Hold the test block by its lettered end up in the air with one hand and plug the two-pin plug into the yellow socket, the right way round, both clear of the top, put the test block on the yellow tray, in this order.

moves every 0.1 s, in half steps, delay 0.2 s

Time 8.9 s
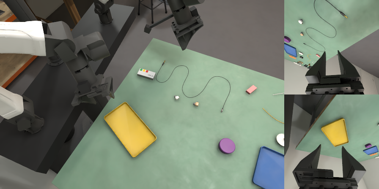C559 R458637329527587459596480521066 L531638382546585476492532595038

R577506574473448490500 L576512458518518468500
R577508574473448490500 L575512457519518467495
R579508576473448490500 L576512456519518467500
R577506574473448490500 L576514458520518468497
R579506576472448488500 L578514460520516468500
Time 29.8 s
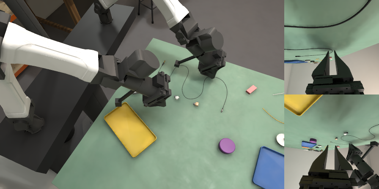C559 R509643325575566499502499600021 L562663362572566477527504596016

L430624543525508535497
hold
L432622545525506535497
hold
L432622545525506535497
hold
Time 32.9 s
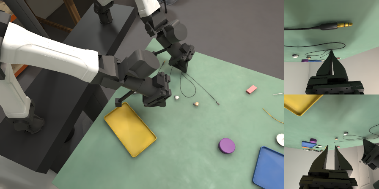C559 R509643325575567499502499600021 L530663369565564460549504587000

L383522523506510512500
L386522522507510510500
L387522521507508510500
L390522520506508509500
L393522522506506509500
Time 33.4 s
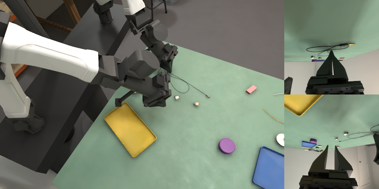C559 R509643325575567499502499600021 L515662370563564456554504584001

L404522525506506509500
L417524527
L433524529509504509500
L448526529510502510500
hold
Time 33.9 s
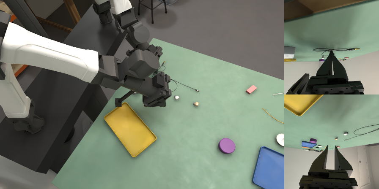C559 R509643325575567499502499600021 L500662370561564453559505581000

hold
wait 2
L477516518507502507500
L486506510504500505512
L493500503502500501500
R507518490 L500496497498500499500
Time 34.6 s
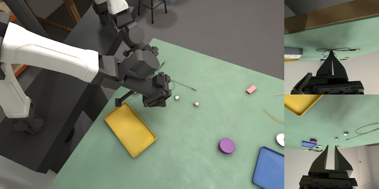C559 R509643325575567499502499600021 L497662370561563452559505581001

R516518502
R528520512499508502500 L501492496
R541524519498512503500 L501474491497500498500
R554522521498516503500 L503454485497500498503
R562520527497518505500 L500430486497504498500
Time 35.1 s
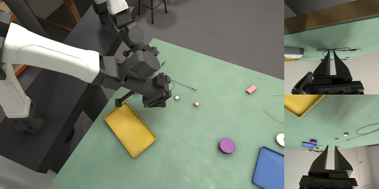C559 R509645326574567499502500600021 L497662370561563452559505581012

R562524527498520506500 L496408482497510498508
R561530524497520508500 L484406481497524498500
R558536522497522508500 L466426486502538501508
R557536523496522509500 L448466500509550504500
R555536527496522509500 L437500512515556506508
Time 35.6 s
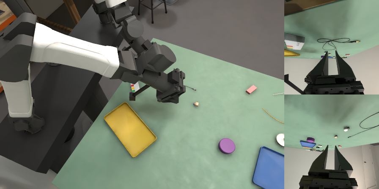C559 R522646330575566494509499600021 L498653368561561450560506580023

R550536533497524508500 L434510510512560504500
R539536538497526508500 L434512507509562501508
R526540543499530509500 L434506503505564496500
R514542549500532510500 L439494496499564494507
R504548557501536508500 L443484491494564491500
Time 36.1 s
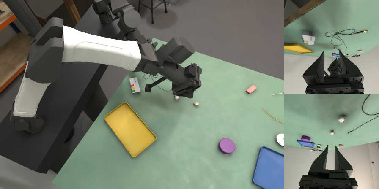C559 R535648336575565487519498598021 L491649367546562437579504562047

R496550561503538507500 L448480487491564489504
R488550555501536506500 L453482486490558490500
R486548544501532506500 L460484487490550490500
R484542526498528506500 L471486489490538490500
R487536511 L477486491489528492500
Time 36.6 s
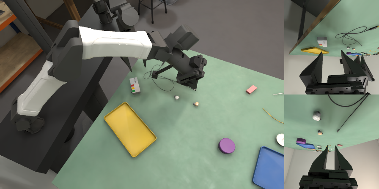C559 R540651350572565477535494594021 L481649366523562425595502531058

R491530499497518505500 L486486492490520493500
hold
hold
L499484494
L499488494
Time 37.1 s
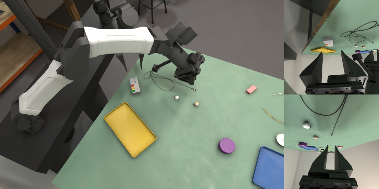C559 R539653353570566472543493590021 L478649366514560422598500518058

R500532497497502500500 L493502495496500499500
R507540497498502499500 L489520492496498502500
R508556499501496498500 L489534487493494503500
R508572499503492500500 L490544483493488503500
R505588496502490501500 L491550481492486501500
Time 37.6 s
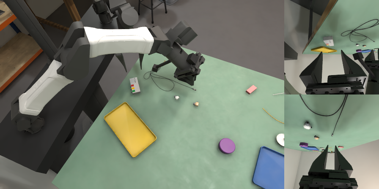C559 R539653352570565471544493590021 L477649365514559421599500517058

R504590498502490501500 L496542482490488500500
R510582497 L502534480487488498500
R511574495 L507532480
R508564496 L504530483
R505556496 L504526488
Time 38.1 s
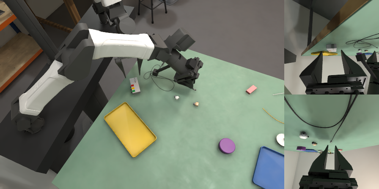C559 R539661352571565473541492591021 L475657363515559421598502521058

R502550494 L503518492
R497552493499496504500 L505512493
R478572487496496517500
R458592480493494527500
R452596478494494530500
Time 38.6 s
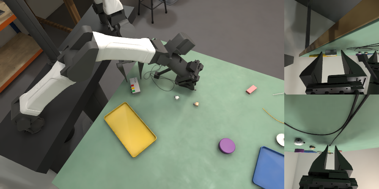C559 R541663352573563474541490591021 L475662361517556419597502522058

hold
R453594476
hold
R457586477493498527500
R473550479494500518500
R493512483497502508500
R504494481500506500500
R512488479501508496500
R511510478500510497500
R506536477498510499500
R505542476
R500548476498508503500
R481568479497504515500
R462590481496498527500
R459594481496498529500
R458594480
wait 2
R475566480498500520500
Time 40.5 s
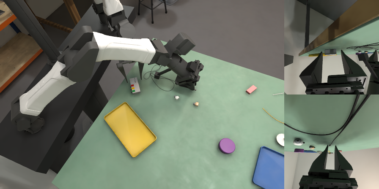C559 R542663352573563474541490591021 L476661361518555418597502522058

R488538482499500512500
R500510486502500504500
R511484488502502497500
R517462493506502492500
R521444495505502489500
R522440496
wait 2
R520448497
R511472495503500495500
R503496495503500500500 L499510504
R497522493502500504500
R489548492499500509500
R474570489497498518500
R459588488495496524500
R458592487496496527500
hold
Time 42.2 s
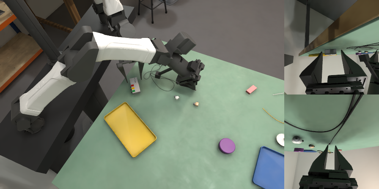C559 R542662352574563474541489591021 L476661361518555418597502522058

R460582487
hold
R460582487495498524479 L499510504500498500460
L499510504500498500460
L499510504500498500460
L498512506502498501466
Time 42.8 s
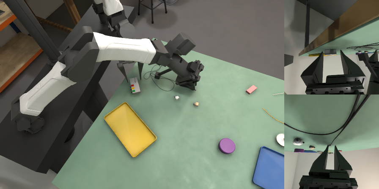C559 R541664352573564474541491591008 L476661361518555418597502522043

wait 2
R480532498501496516500 L498496506
R492482501503496510500 L499480504500498500500
R495434504504494505500 L501464498497498500500
R490394503504488505500 L501446491496498499500
R475376497503478507500 L505432486494496498500
R460364491503466510500 L507428483494496498500
R455366488504456508500 L513428485496494499500
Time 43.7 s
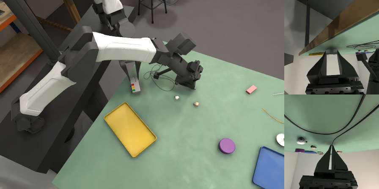C559 R540663352571566474540492591004 L476659361518554418597502522033

R449396481504450508500 L519432491497492500500
R447436482503446510500 L528438498499488502500
R443468484503442510500 L538446505502484501500
R441480493504440508500 L550458506505478503500
R442472498507438505500 L562468510507472505500
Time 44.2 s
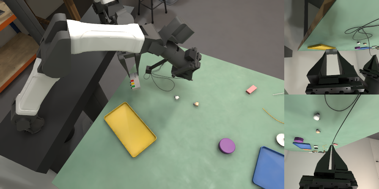C559 R534643349572568489522492597004 L477648359519552417597502524033

R449452503510438497500 L566486510508470506500
R453438504511438491500 L568498511509470509500
R452436502512438486500 L570506513509468509500
R448442500510438485500 L571508511509468509500
R447452499510438485500 L572508509507468507500
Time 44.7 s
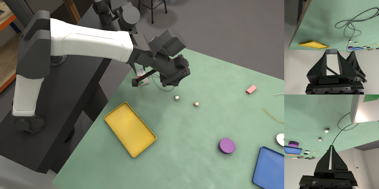C559 R521646346564576510494492599004 L486644360528554421594502535033

R447458499512438484500 L571502507505470506500
R446458501511438481500 L574496506504470505500
R446456501512438479500 L574496506504468505500
R452452505513440475500 L573496508504468505500
R462452512515442476500 L569500507504468505500
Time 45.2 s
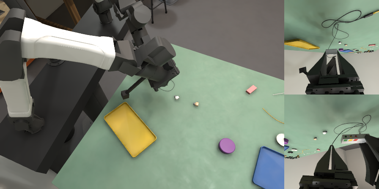C559 R510642344559574533464488593004 L497645362538557427587504549033

R481476523510458485500 L563502508504472505500
R498504530506474499500 L556504508504474505500
R507514532502486504500 L544504507
R511514525 L533504506503484502500
R509514521 L522504503503488502500
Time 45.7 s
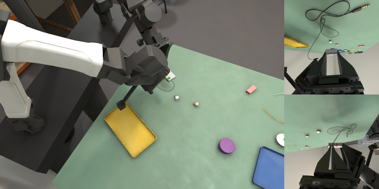C559 R503639345552569550441486580004 L508643362547558433579505561033

hold
hold
hold
R506508519504494501500
R514506525508492496500
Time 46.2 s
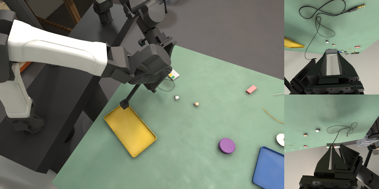C559 R505640346551569551440486579004 L511644363550559436576505564033

R520510531510492493500
R523516536515490489500
R523522536515490489500
R518532537517490490500
R512540535516492494500
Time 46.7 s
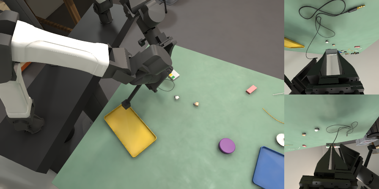C559 R507640348552565554438486577004 L511644363550559436576505564033

R509544536517492497500
R510538534517492497500
R513528534
R508522530512494496500
hold
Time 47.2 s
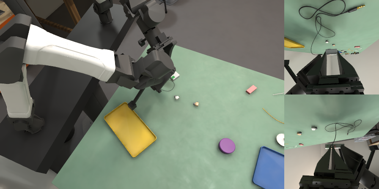C559 R510644351553560559435483575004 L511644363550559436576505564033

hold
hold
R493522517
hold
hold
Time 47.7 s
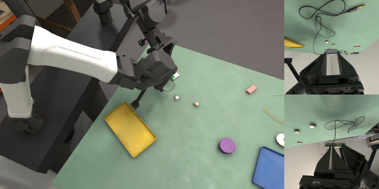C559 R511643353555557562434483574004 L511644363550559436576505564033

R484530513503494507500 L510502497500498503500
R477534511500492510500 L505502493499500504500
R474538509499490512500 L500502490498502506500
R473542508495490514500 L496502488497504508500
R471544506 L495502487496506509500
R468544507494490515500 L495502487496506509500
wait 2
L503500492498502506500
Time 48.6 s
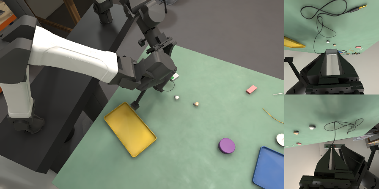C559 R510645353553558562433483573004 L510644362548559435578507563033

hold
L505500493
hold
R483528510
R489524512501494506500
R496520512502494501500
R500516514501494498500 L503500492498498506500
R504512515502494497500 L503500492497498508500
R504510515502494494500
R507510515 L502500494497496508500
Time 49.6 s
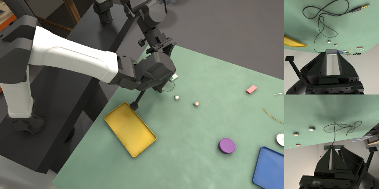C559 R510646353552559562433483572004 L510644362546559433578508561033

L502500494
hold
hold
hold
R500516510500498500500
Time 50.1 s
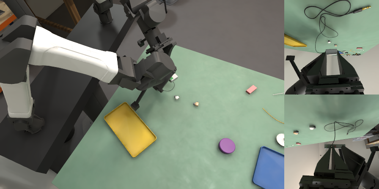C559 R511645353553558562432485572004 L509644362546559434577510563033

R503516507500502500500 L503498492498500503500
R504518505500506503500 L501498491
R503518502503510507500
R503520502504514508500 L501498488497502505500
R503520502504514508500
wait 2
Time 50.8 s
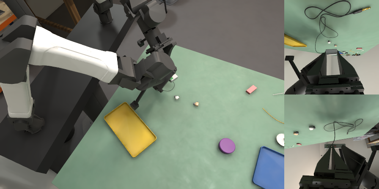C559 R511645353553558561435482574004 L509644362546559434577510563033

hold
hold
R502520504499504502500
R502520504500506503500 L496498488497504505500
R502520504501508506500 L493498485495506507500
R502520504501508506500
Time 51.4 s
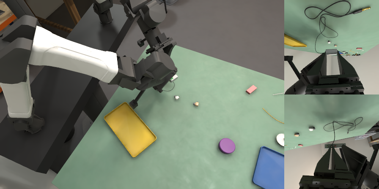C559 R511645353554558561437480575004 L509644362546559434577510563033

R502520504501508506500 L492496484494508508500
hold
hold
hold
hold
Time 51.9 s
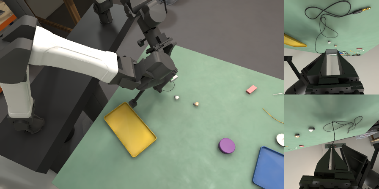C559 R511645353554559560440478577004 L509644362545559433578511562033

R495526504498504506500 L490496483
R489530502497504510500 L487496481
R486532502 L487496481497506505500
R486534500496504512500
L488496482
R486534500
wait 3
R503510507493498503500 L479492478494510505500
R518492513491496496500 L471486475491514506500
R521488515486494495500
R523486516483492496500 L471486475
